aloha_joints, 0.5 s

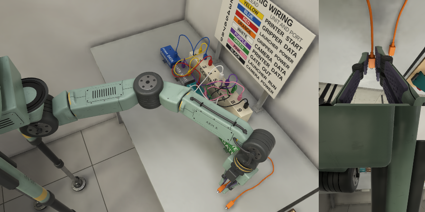R joints 9 96 91 57 -107 -95 101, 707 -413 68, -20 -5 -98, 22 -98 0, 13. Torso joints 593. Base. Camera 394 -541 896, 25 52 -82, 90 -43 0
[0.151, 1.674, 1.582, 0.993, -1.865, -1.655, 1.764, 0.11, 0.593, 0.000, 0.000, 0.000]

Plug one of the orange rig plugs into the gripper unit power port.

[0.104, 1.705, 1.575, 1.122, -1.864, -1.647, 1.691, 0.00, 0.593, 0.000, 0.000, 0.000]
